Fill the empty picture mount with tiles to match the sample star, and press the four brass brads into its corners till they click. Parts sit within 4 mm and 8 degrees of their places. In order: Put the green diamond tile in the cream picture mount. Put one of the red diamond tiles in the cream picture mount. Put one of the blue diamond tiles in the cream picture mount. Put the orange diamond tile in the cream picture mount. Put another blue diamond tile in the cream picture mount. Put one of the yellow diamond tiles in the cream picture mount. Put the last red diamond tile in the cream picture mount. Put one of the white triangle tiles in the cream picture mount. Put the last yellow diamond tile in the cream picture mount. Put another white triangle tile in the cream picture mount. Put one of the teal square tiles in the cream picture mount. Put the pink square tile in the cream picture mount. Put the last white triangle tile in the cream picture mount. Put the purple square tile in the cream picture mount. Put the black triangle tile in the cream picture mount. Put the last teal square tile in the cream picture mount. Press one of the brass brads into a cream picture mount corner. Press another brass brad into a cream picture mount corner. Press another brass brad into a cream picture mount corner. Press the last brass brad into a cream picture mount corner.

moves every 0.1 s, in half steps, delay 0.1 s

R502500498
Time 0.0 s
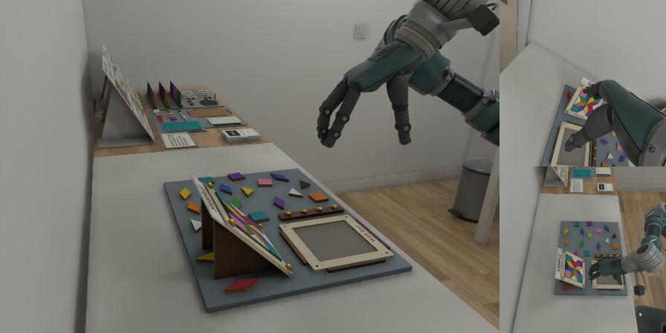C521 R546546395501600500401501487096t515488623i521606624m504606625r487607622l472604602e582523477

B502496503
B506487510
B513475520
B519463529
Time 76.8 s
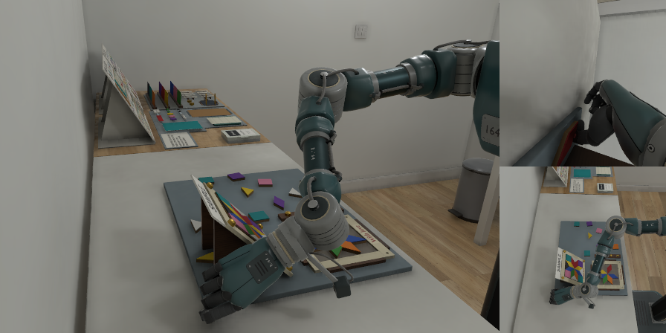C521 R490614386436567538449501414021t516521607i517572607m507543574r490540566l478540559e541544463

R501492498t500498499i500503500
R501486498
R505484497502508500500t500498500
R511484493504516499500
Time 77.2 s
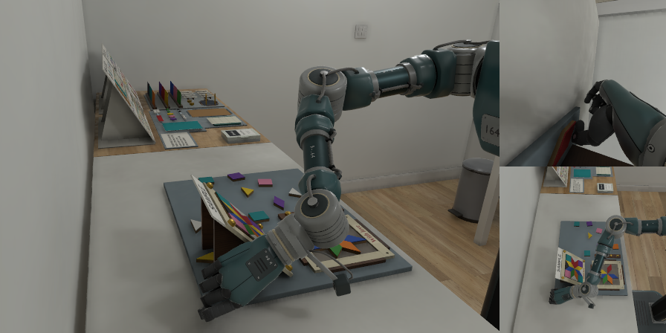C521 R490613386436567538449501414023t516520606i517573607m507543574r490540566l478540559e541543463

R516486488502522500500
R519486485500528500500
R527482494498538500500e517500451
R534476506499548502500e519502450
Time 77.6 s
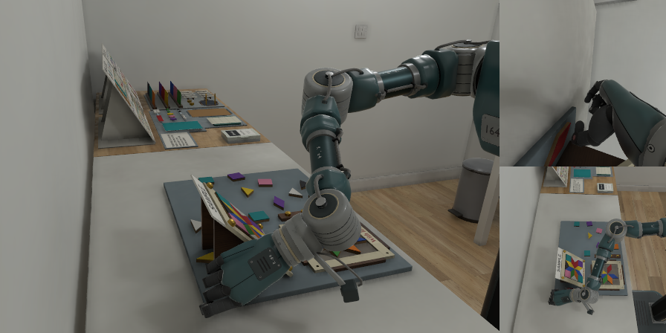C521 R492610384444567549436502423025t516519607i517575607m507543574r490540566l478540559e543543456

R536478514499554504500e524528453
R537488518500558502500e532554453
R527506518500560500500e542562449
R517520521500556500500e543550447
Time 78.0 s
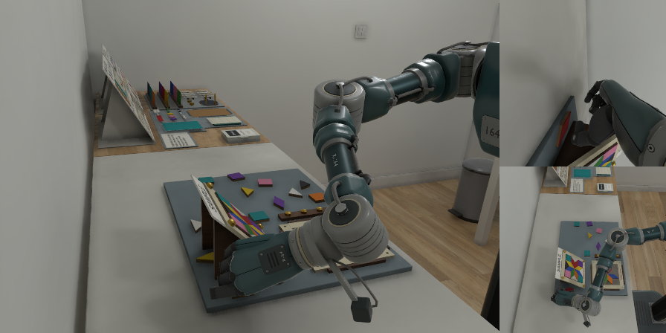C521 R499606387461567564414499449025t516519607i517575607m507543574r490540566l478540559e548548447

R510520524502542500500
R502512526504528501500
R498506519502514501500
hold
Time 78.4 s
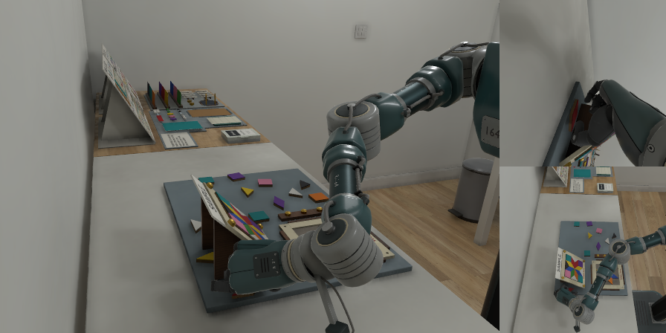C521 R504609393489566574401500485025t516519607i517575607m507543574r490540566l478540559e554555439

hold
hold
R506508501502506500500
R511516502502512500500
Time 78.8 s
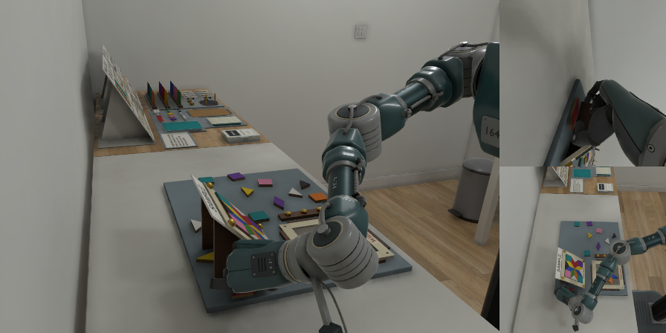C521 R503610393490566574401500487025t516519607i517575607m507543574r490540566l478540559e554556439

R509518502500510500500
R503516505
R503510505
hold
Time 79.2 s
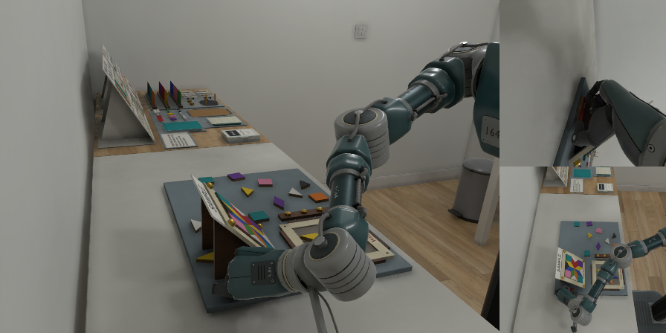C521 R505613394495566575400500493025t516519607i517575607m507543574r490540566l478540559e557558436

hold
hold
Rt500505500i500495500
hold
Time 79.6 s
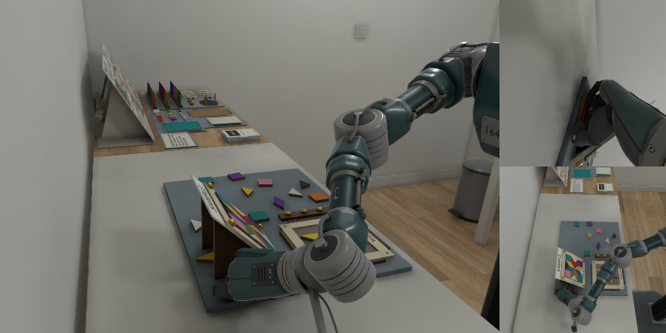C521 R505614394495566575400500493025t516519607i517575607m507543574r490540566l478540559e557558436

Rt501504500i501495501
Ri501495501
Rt501502500i501495500
Rt500502500i500494500
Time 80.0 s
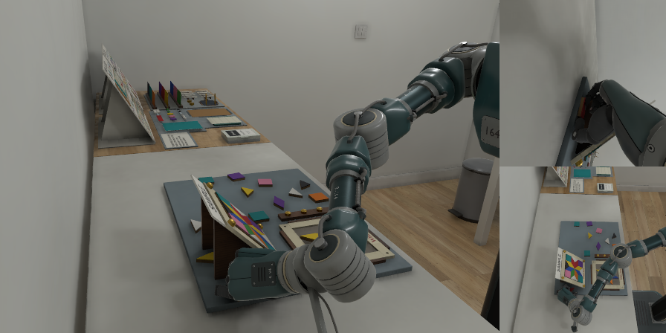C521 R505614394495566575400500493016t517524607i518567608m507543574r490540566l478540559e557558436

Rt500503500i500495500
Rt500499499i500499499
Rt500502498i500498498m500500499r500500499
Rt501503498i501497498m500500497r500500497l501500497
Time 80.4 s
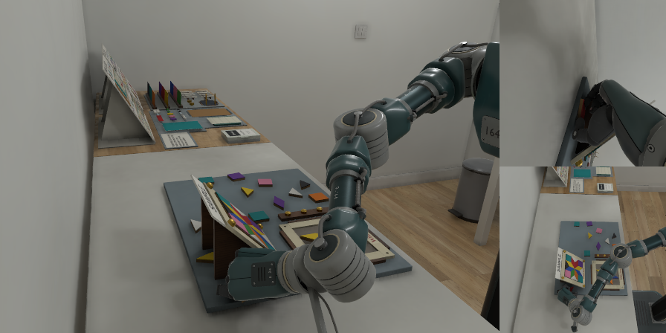C521 R505614394495566575400500493014t517525607i518564608m507543574r490540566l478540559e557558436

R502496500t501504499
R504490499t500503499i500496499m500500497r500500497
R505486497i500496499m500500497r500500497l500500498
R505484497m500500497r500500497l500500498
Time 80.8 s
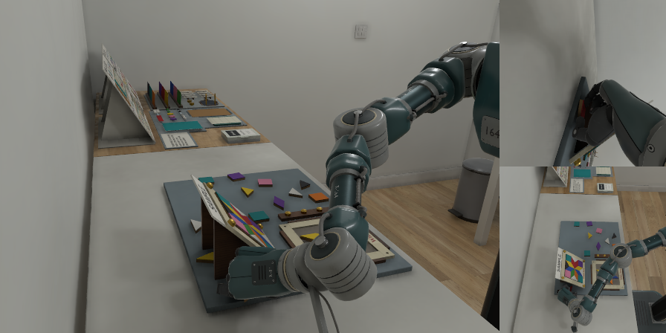C521 R505613394495566575400500493012t518527606i518564608m507543570r490540563l479540556e557558436

R506482488498494500500m500500497r500500497l500501498
R509480475493484504500
R521470466488472511500m500500497r500501498l500501498
R538458462486458518500
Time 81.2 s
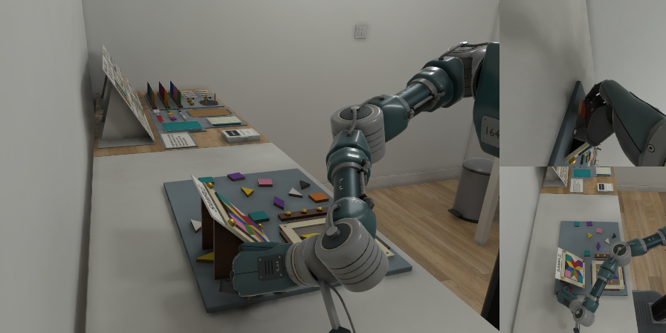C521 R506609390487568572401497485012t518527606i518564608m507543567r490540559l479541554e555556437

R544438476490448517500
R538418497496442509500m500501499r499501499
R527406520501440504500
R519404537502440500500
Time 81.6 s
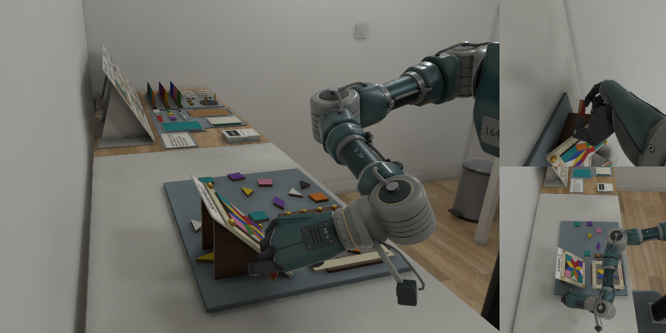C521 R512597385458570558413487452012t518527606i518564608m507544565r490541558l478541552e546551451

R511412557504444499500
R504428577504450499500
R497452593504458499500
R491470603504468499500
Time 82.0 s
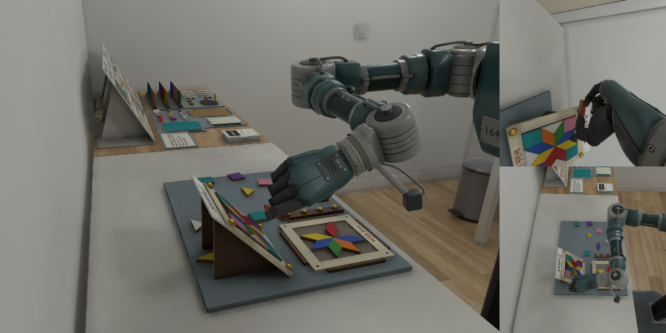C521 R514577398436569534444488418012t518527606i518564608m507544564r490541558l478541552e538539478

R486486606503478497500
R483498605501484498500
R480508601502486500500
R478516600504488499500e553494621
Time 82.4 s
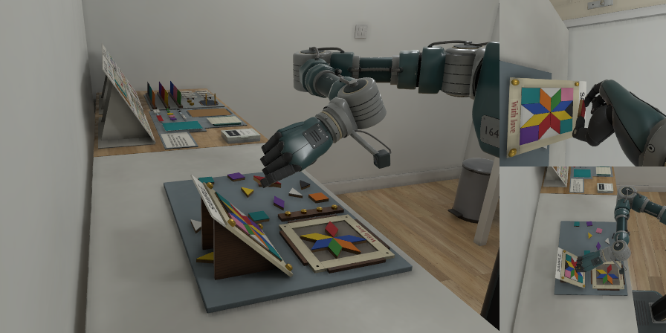C521 R510575421432569524458490410012t518527606i518564608m507544564r490541558l478541552e542537510

R475528596503490497500e559492612
R472538591501492498500
R468548585502496500500
R465556580504500499500
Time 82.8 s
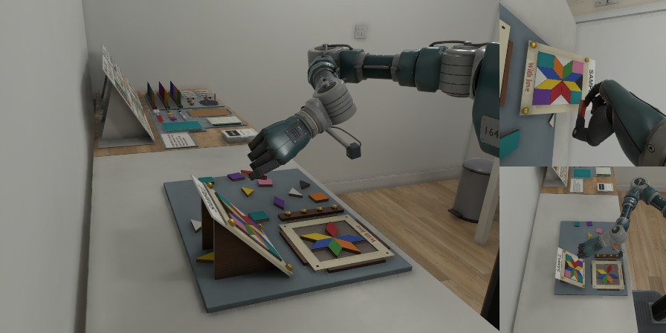C521 R505581440431570520464492407012t518527606i518564608m507544564r490541558l478541552e554536534

R464562574
R463564572
R458564559502502500500
R448566535506506501500e494514493
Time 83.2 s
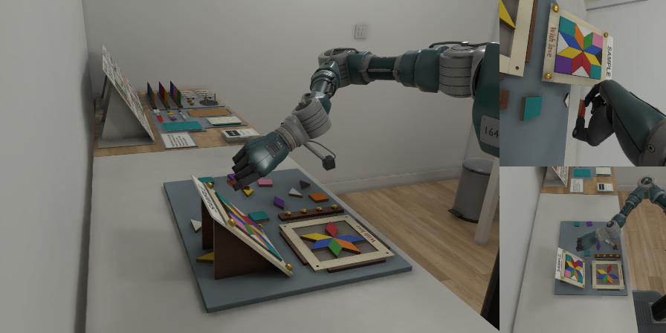C521 R496596459432570522464494407012t518527606i518564608m507544564r490541558l478541552e564540545

R450562514511510502500e472516469
R464552502515512501500
R480536501513510501500
R494524501
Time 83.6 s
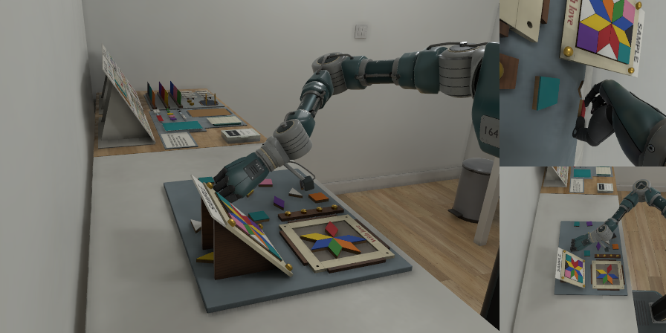C521 R486609462434568532458502409012t518527606i518564608m507544564r490541558l478541552e560543540

R502514500500502502500
R504508499
R501504498
hold
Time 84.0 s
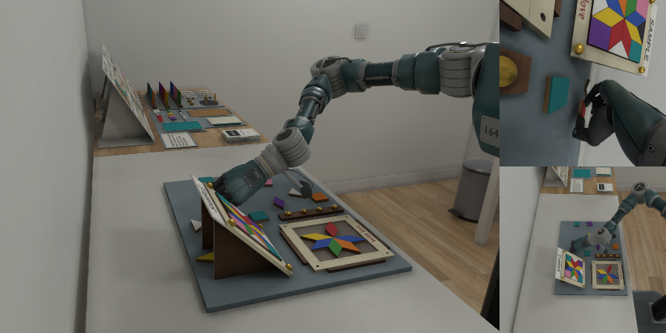C521 R486612463434567534456502410012t518527606i518564608m507544564r490541558l478541552e559545538

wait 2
Rt499501499i500497499
Rt499500500i500499500
Rt500499500i500501500
Rt501498500i500502500
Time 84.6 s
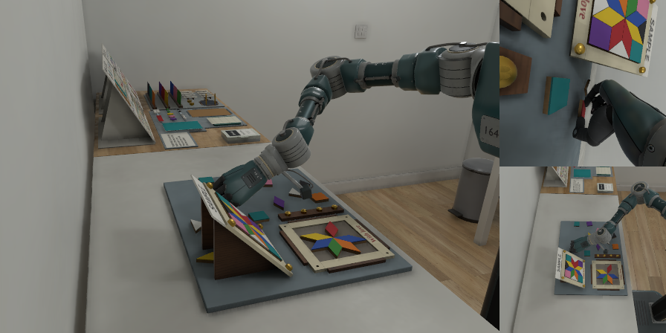C521 R486612463434567534456502410012t517527607i518564608m507544564r490541558l478541552e559546538

Rt500497500i499503500
Rt499496500i499506500m500500502r500500501l500500501
Rt499498500m500499505r500498503l500500503
Rm500499507r501497504
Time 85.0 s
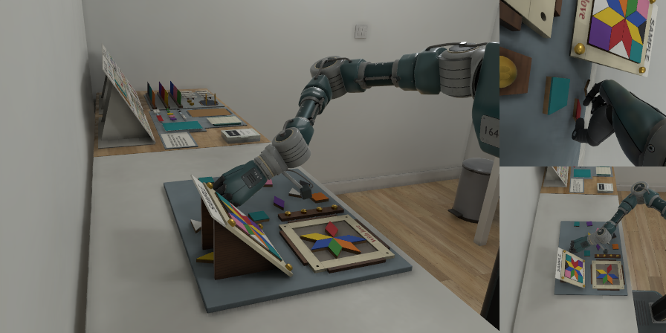C521 R486612463434567534456502410018t517524607i517568608m507544565r490541558l478541553e559546538

R504490499500500498500m500500506r500500505l500500503
R504474499499500494500m500500504
R500466500492502481500m500500503r500501503l500500502
R498472500481506461500r500500502
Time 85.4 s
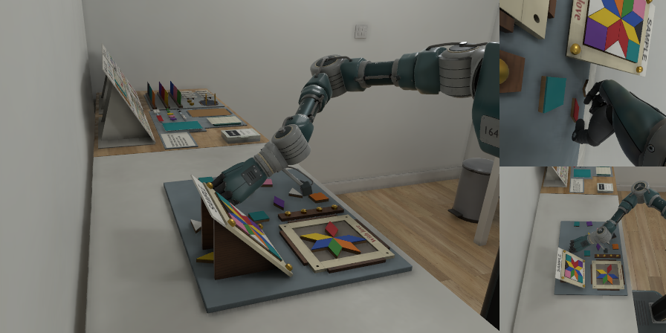C521 R486610463435568534456503410019t517523607i517571608m507544572r490540563l478541556e559544538

R497480503476508450500r500500502
R496486501473506447500l500499501
R496490501471506447500e495488495
R496496501472508449500e491502490
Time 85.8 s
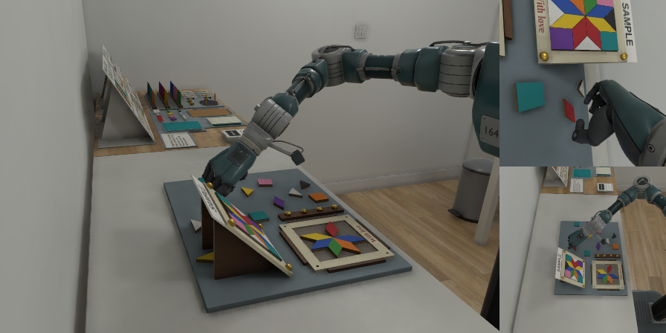C521 R486606463463590523453503412019t516523607i517571608m507543574r490540566l478541558e558537539

R499500502475506453500l501500501
R500498500479504464500
R501500498484502477500l501499501
hold
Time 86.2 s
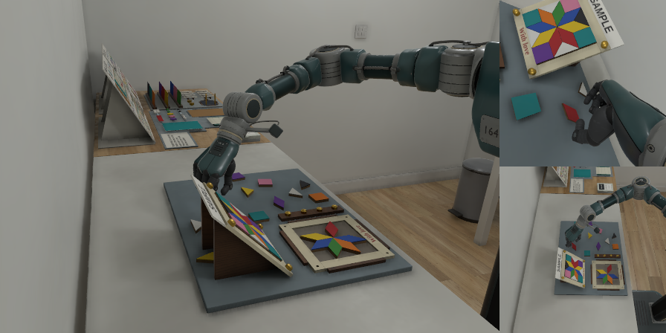C521 R486606463496600506450503413019t516523607i517571608m507543574r490540566l478540559e556537536

hold
hold
hold
R504504499500496500500
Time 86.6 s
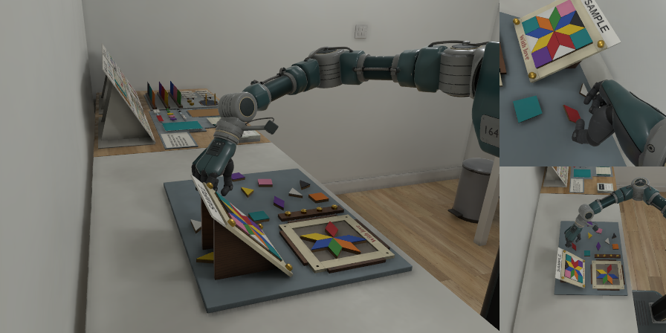C521 R486607463500600502450502413019t516523607i517571608m507543574r490540566l479539559e556538536

R504512499500490500500
R504522499500486500500
R502530500502484500500
R501532498500486500500
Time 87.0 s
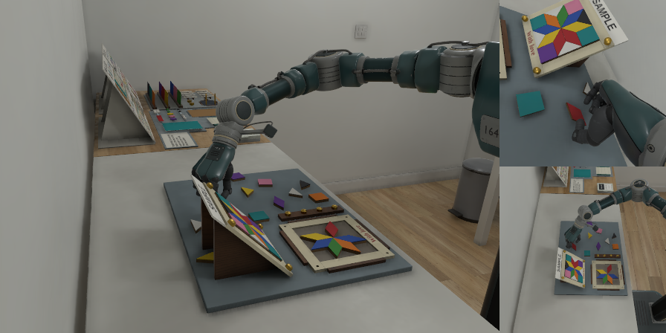C521 R486610463501600502457502410019t516523607i517571608m507543574r490540566l479539559e556540535

R501528498
R504516499500498500500
hold
hold
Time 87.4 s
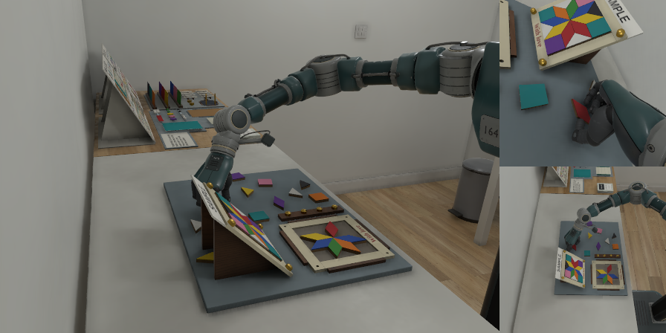C521 R486615463501600502462502408019t516523607i517571608m507543574r490540566l479539559e555543533

Rt501503500i501497500
R502498500t501505500i501495500
Ri501495500
Ri500495500
Rt500502500i500495500
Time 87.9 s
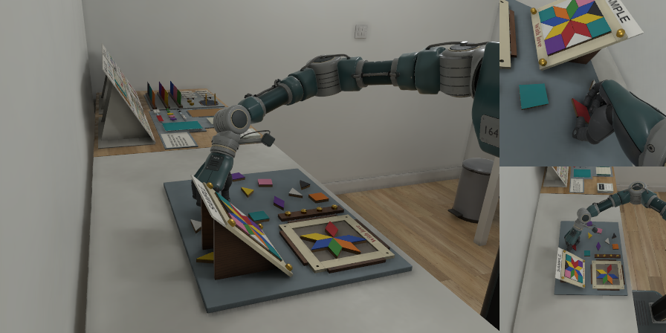C521 R486615463501600502462502408012t517527607i518566608m507543574r490540566l479539559e555543533

Rt500497499i500499499
Rt500500499i501498498m500500499r500500499l500500499
Rt500502499i501497498m500500497r500500497l500500497
R504496499t500504499i500496499l501500497
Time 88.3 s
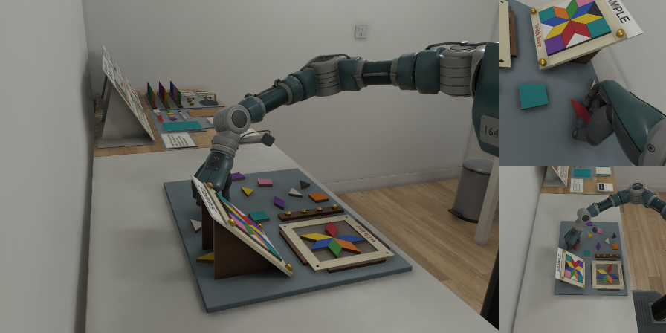C521 R486615463501600502462502408012t517526606i518564607m507543573r490540566l479539559e555543533

R504478499i500496499m500500497r500500497
R509460496m500500497r500500497l501501498
R537448491m500500497l500500498
R569450488m500500497r500500497l500500498
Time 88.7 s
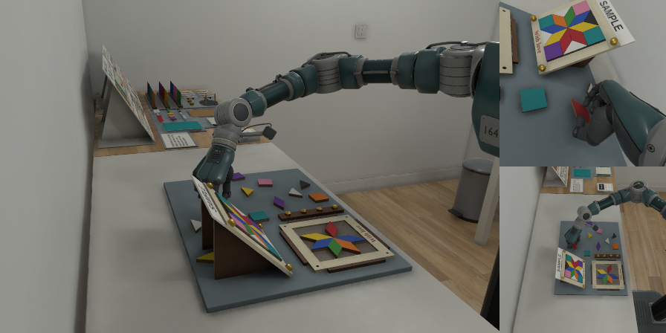C521 R488610462501600502462502408011t518528607i518564608m507543569r490540562l479540555e555542534

R593468485500502500500
R605488482m500500497r500501498l500501498e536484541
R608498477500502500500e532488534
R607500473500502498500e526494525
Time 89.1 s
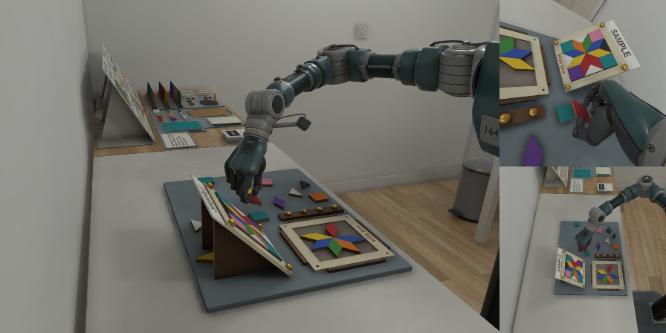C521 R507604459500600502461502408011t518528607i517564608m507544566r490540559l479540553e563537543

R604502463500504498500m500501499r500501499l500501499e515498513
R598502453
R590504444500502498500
R581508444500502498500
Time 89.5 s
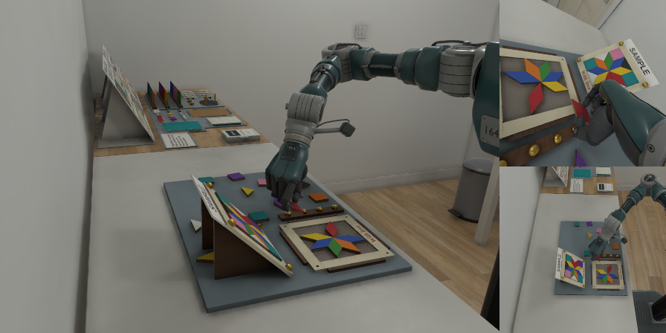C521 R529604450500600502458502409012t518528607i517564608m507544564r490541558l478541552e566536547

R562512459500502498500
R544516476
R522510491
hold
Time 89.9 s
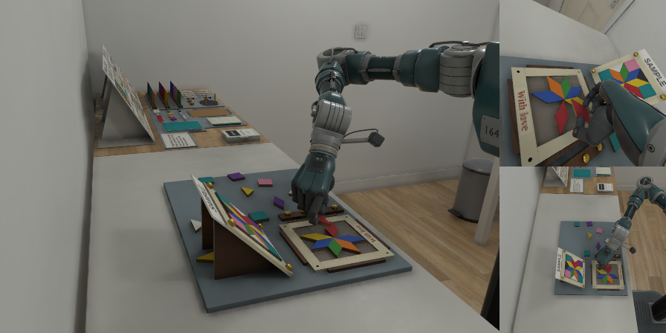C521 R541607443501600502457502410012t518528607i517564608m507544564r490542558l478541552e563539543

hold
R501500498
R501502498
R500514500497500497500
R499526502494500493500
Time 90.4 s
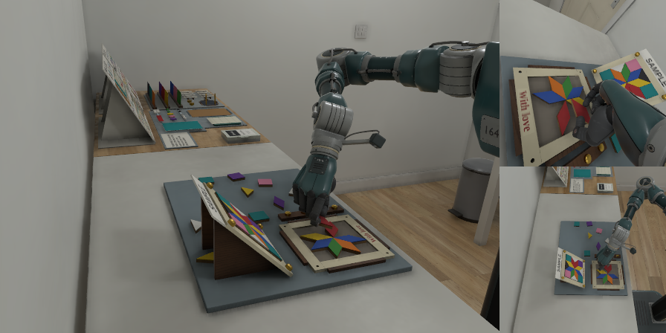C521 R541607443501600502457502410012t518528607i517564608m507544564r490542558l478541552e563540543

R499524502
R502514500
R503506497500500500500
R505502495
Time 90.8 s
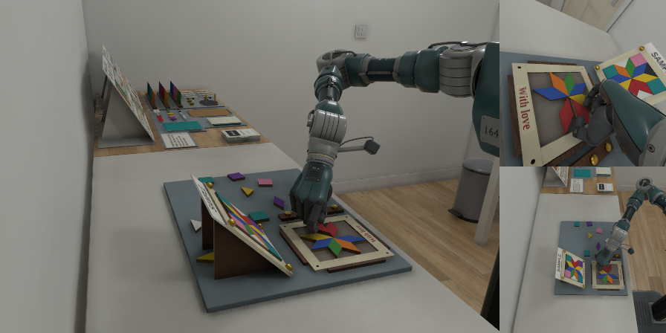C521 R540612443505600499457501410012t518528607i517564608m507544564r490542558l478541552e563541543

R506500492
R508500492
hold
hold
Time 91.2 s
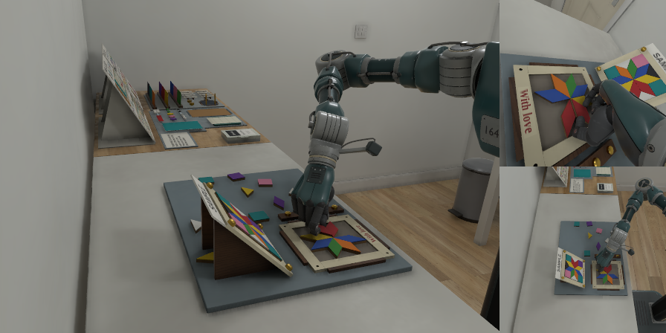C521 R541613442505600499457501410012t518528607i517564608m507544564r490542558l478541552e563542543

R504500499
hold
R502500500
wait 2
Rt498502499i501495498r499501499
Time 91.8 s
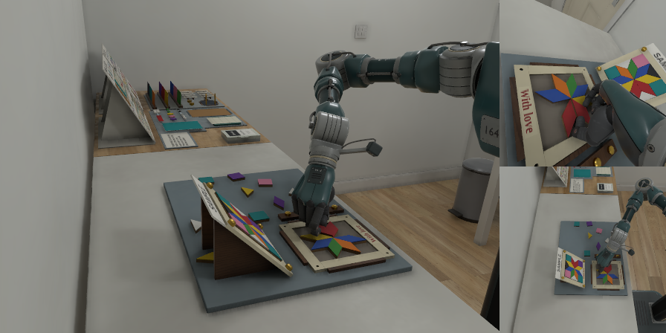C521 R541613442505600499457501410012t518528607i517564608m507544564r490542558l478541552e563542543

Rt499501499i501496498
Ri500499500r501500500
Rt501500500i500501500r501499501
Rt501498500i500502500
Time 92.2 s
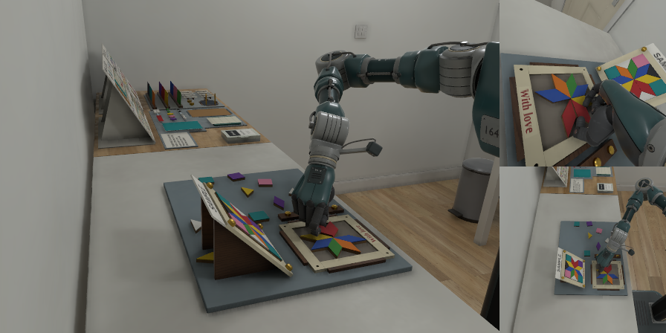C521 R541613442505600499457501410012t517528607i518565608m507544564r490542558l478541552e563542543

Rt501497500i500502500
Rt499494501i499506500m500499503r500500502l500499502
Rt499496500i499506500m500500506r499500504l501498503
Rm500500506l501498505
